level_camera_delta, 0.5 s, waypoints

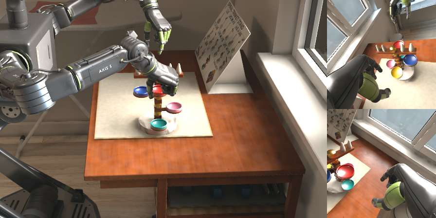R 9 738 1365, -7 96 26, 96 0 28, 33, tips 15 14 125, 15 79 126, 6 44 74, -10 40 66, -21 39 60. L -23 725 1685, -12 98 -13, -69 0 72, 31, tips 15 -15 124, 15 -79 125, 7 -43 73, -10 -40 64, -21 -40 58. Base. Camera 982, 1 50 86, 100 -2 0

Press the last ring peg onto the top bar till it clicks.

R500500501500500500499t500500500i500500500m500500500r500500500l500500500 L509514563493455506501t500501500i500500500m500499502r500500501l500500502 B500500500
